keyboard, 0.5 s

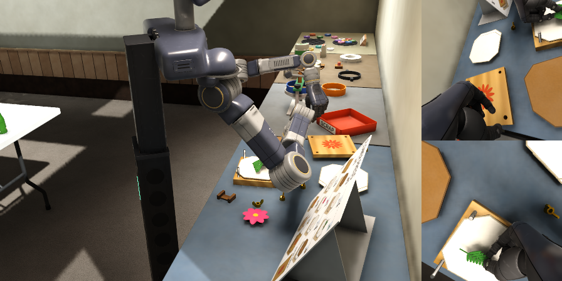R 167 749 1349, -83 49 27, 47 87 -15, 0, tips 15 39 125, 16 55 126, 7 43 69, -10 41 61, -21 40 55. L 386 687 1603, -7 98 19, -32 -21 92, 10, tips 15 -30 124, 15 -65 125, 7 -43 74, -10 -41 66, -21 -39 60. Base. Camera 1658, -2 44 90, 100 5 0

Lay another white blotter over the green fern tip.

R> a1 w2 i1 l10 z9 thumb 0 -8 0 index -1 8 0 middle 0 0 3 ring 0 -1 3 little 0 0 2
